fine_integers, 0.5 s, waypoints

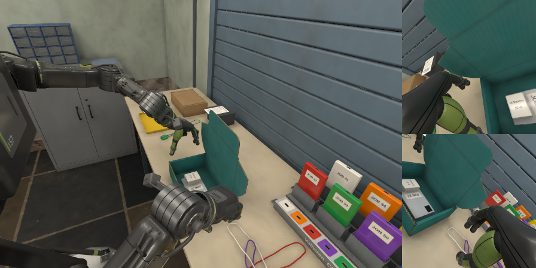R 497 -298 141, 15 7 -99, 90 39 16, 47, tips 15 16 124, 24 78 126, 6 77 125, -10 40 66, -21 39 59. L 539 35 118, -1 0 -100, -96 -27 1, 96, tips 15 9 124, 24 -103 125, 7 -103 125, -10 -41 64, -21 -39 59. Base. Camera 319 -568 592, 36 76 -55, 91 -42 2
49700,-29770,14093,16696,25500,2147,4661,1518,1586,12421,2352,7763,12564,599,7733,12539,-996,4015,6591,-2134,3920,5923,53911,3521,11781,24971,-18984,-99,9600,1509,909,12400,2410,-10321,12519,656,-10334,12540,-981,-4069,6438,-2145,-3913,5910,0,0,0

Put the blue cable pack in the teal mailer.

49702,-29762,14101,16694,25499,2143,4683,1526,1575,12422,2351,7782,12566,596,7751,12544,-1002,4019,6648,-2066,3878,5933,55607,22585,11177,29693,-10346,-128,9600,1512,1040,12370,2399,-10360,12542,649,-10454,12525,-982,-4072,6576,-2066,-3867,5977,-6,7,2
